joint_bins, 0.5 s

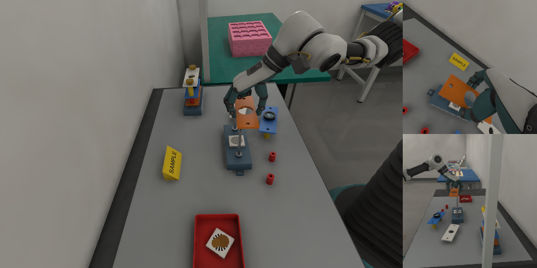R joints 23 22 83 0 -76 37, 538 -447 179, 0 1 -100, 77 -64 0, 51, tips 15 14 124, 24 80 125, 7 80 125, -10 42 56, -22 42 51. Torso joints 425. Base. Camera 899 -117 538, -40 -63 -67, -81 59 -7

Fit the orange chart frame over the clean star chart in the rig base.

128 133 115 136 143 119 96 128 128 128 128 128 128 128 128 128 128 128 128 128 128 128 128 128 128 128
